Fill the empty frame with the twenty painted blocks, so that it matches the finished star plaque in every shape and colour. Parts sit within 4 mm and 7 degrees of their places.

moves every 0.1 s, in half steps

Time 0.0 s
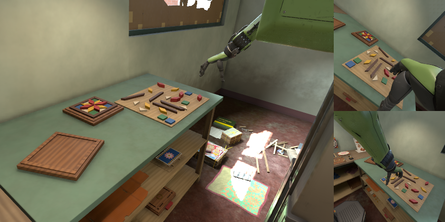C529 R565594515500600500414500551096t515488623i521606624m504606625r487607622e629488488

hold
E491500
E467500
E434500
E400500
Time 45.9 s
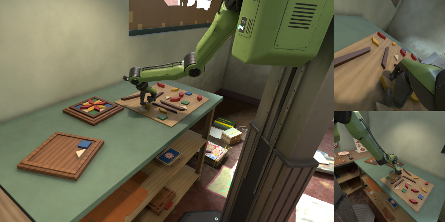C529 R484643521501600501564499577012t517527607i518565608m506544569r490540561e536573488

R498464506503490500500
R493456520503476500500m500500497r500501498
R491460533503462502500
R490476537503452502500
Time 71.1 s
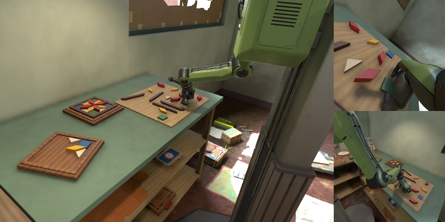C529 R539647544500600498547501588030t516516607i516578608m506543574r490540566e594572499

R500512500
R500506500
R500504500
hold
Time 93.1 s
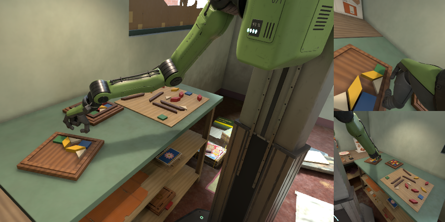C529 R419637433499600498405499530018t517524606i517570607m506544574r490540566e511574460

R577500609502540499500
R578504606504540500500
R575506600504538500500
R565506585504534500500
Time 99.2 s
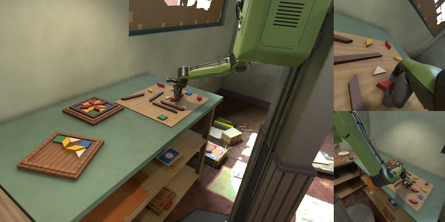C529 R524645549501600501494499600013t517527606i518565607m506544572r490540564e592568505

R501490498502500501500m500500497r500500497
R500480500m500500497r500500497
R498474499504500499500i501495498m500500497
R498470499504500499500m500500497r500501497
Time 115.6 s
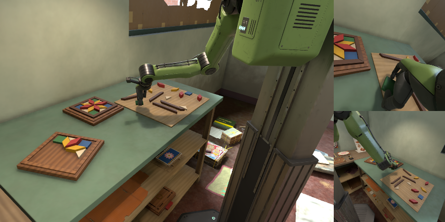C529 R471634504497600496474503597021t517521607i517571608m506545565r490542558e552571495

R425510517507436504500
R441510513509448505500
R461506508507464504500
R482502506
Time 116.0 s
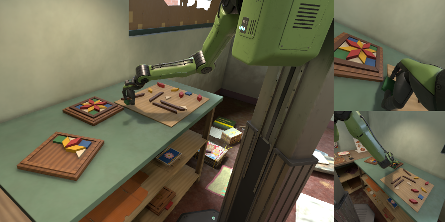C529 R458636506496600500440497580021t517521607i517571608m506545565r490542558e548570495

hold
hold
R501500498499500502500
hold
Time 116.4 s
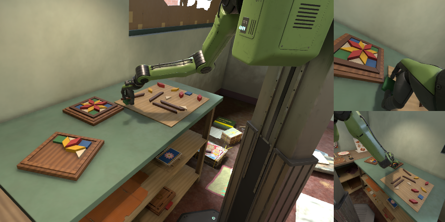C529 R458636507495600501439497579021t517521607i517571608m506545565r490542558e548570496

hold
R500498500500500500500 B500500502
B500500510
R500500500 B500500523
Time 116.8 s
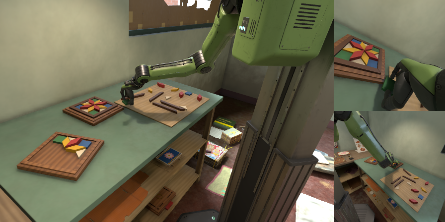C529 R457636506495600500438496578021t517521607i517571608m506545565r490542558e547570495

R497500497 B500500537
B500500549
B500500559
R500500497 B500500567
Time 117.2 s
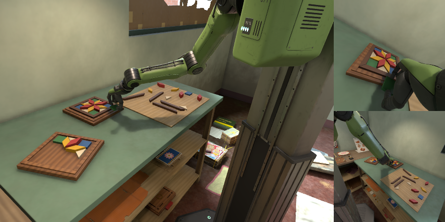C529 R444636485495600500427497568021t517521607i517571608m506545565r490542558e536570489

B500500574
B500500579
B500500582
R499498498 B500500582
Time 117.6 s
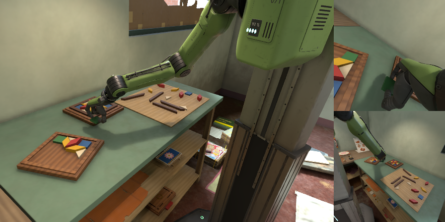C529 R430636451495600498413497550021t517522607i517571608m506545565r490542558e520571476

B500500581
B500500578
B500500573
B500500565
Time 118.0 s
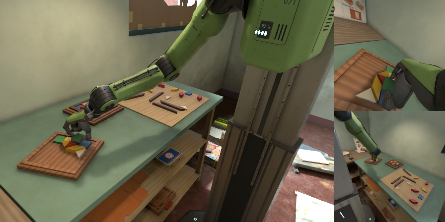C529 R425636416496600497405497530021t517522607i517571608m506545565r490542558e506571460

B500500556
R500500502 B500500546
B500500535
R501500504 B500500522
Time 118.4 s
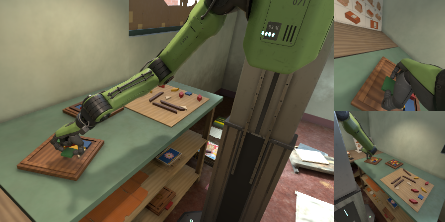C529 R425636396496600497402497518021t517522607i517571608m506545565r490542558e500570448

hold
R500500504
hold
hold
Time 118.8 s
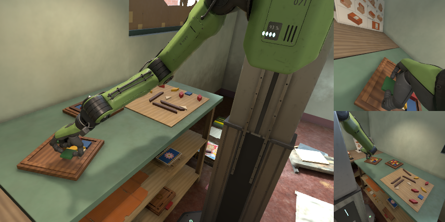C529 R425636395496600497402496518021t517522607i517571608m506545565r490542558e499570447

R502500498
hold
hold
hold
R502508498
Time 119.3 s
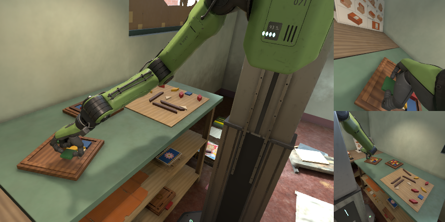C529 R425636395496600497402497518021t517522607i517571608m506545565r490542558e500570447

R501516496500498498500
R501524496498498498500
R500526500498500498500
R500526502500500498500
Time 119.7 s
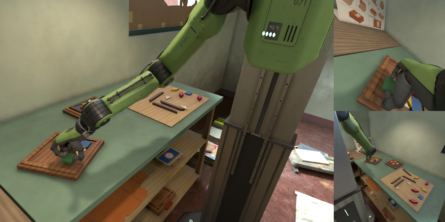C529 R425641395498600496401498517021t517522607i517571608m506545565r490542558e500572445

R500520500500500498500
R500514500
R500510500
R500506500500500500500
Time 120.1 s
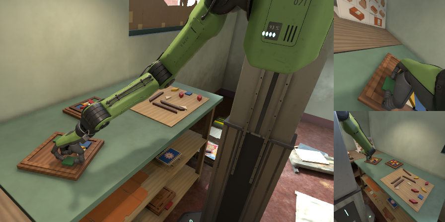C529 R425644395499600495401500517021t517522607i517571608m506545565r490542558e501572444

hold
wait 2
Rt500501499i500497499
Rt500501500i500499500
Rt500498500i500502500
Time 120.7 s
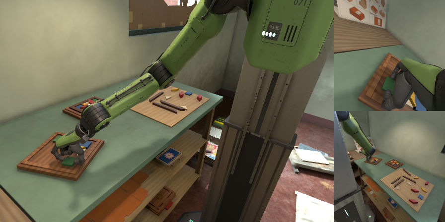C529 R425644395499600495401500517021t517521607i517571608m506545565r490542558e501573443

Rt500497500i500503500
Ri500504500
Rm500499504r500499504
Rm500500506r500499505
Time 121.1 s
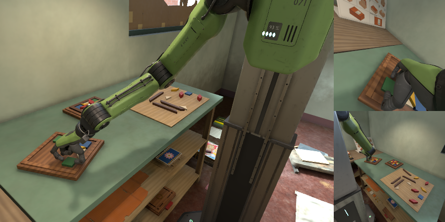C529 R425644395499600495401500517026t517519607i517575608m506544566r490542558e501573443

Rt499500500i499500500m500500506r500499506
Rm500500505r500499505
R500496500m500499504
R500490500
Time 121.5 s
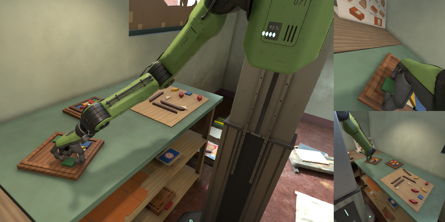C529 R425644395499600495401500517025t516519606i516575608m506544573r490540565e501573444

R502484500500500502500m500500501
R502476516500498504500
R504468550503498510500
R509472588505496511500
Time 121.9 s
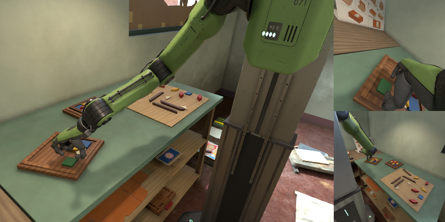C529 R426639399495600496401496516025t516519606i516575608m506543574r490540566e500570450

R513484619505494511500
R515494635503492508500
R513500641502490504500
R513502641502490498500
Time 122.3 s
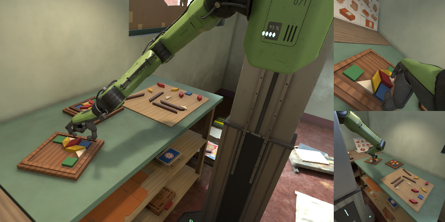C529 R428637425490599499401490510025t516519606i516575608m506543574r490540566e499553472

R513504641503490492500
R513504641503492488500
R514504643504496485500
R514502631504498485500
